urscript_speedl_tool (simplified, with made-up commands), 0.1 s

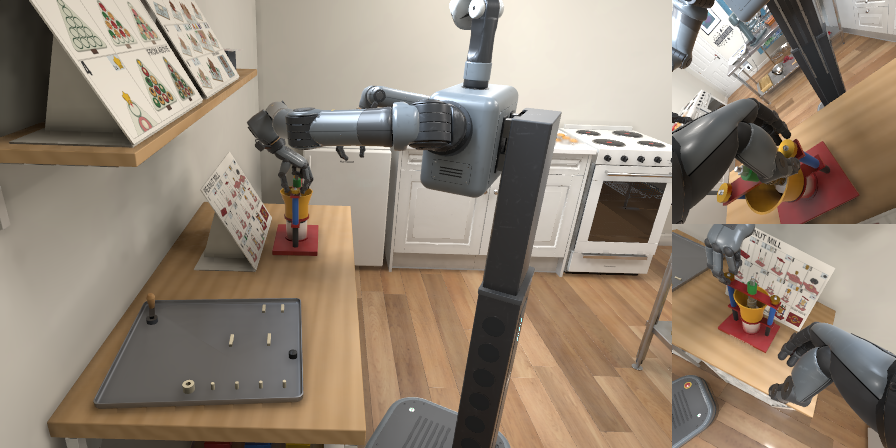R 78 467 1708, 21 94 -27, -98 21 -4, 40, tips 17 18 124, 26 75 125, 6 75 124, -15 75 121. L -113 513 1461, 0 100 0, -100 0 -2, 32, tips 19 -20 123, 26 -70 125, 6 -69 124, -13 -42 58. Base. Camera 739, 1 40 92, 100 -3 0

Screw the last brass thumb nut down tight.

right: speedl(in_tool([0.000, 0.000, 0.000, 0.00, 0.00, 0.00]), a=5)
right: rq_move(149)
right: set_thumb([0.000, 0.000, 0.000])
right: set_index([0.000, 0.000, 0.000])
right: set_middle([0.000, 0.000, 0.000])
right: set_ring([0.000, 0.000, 0.000])
left: speedl(in_tool([0.000, 0.000, 0.000, 0.00, 0.00, 0.00]), a=5)
left: rq_move(156)
left: set_thumb([0.001, -0.017, -0.003])
left: set_index([-0.007, 0.016, -0.006])
left: set_middle([0.000, 0.000, 0.000])
left: set_ring([0.001, 0.017, 0.016])
set_base([0.000, 0.000, 0.00])
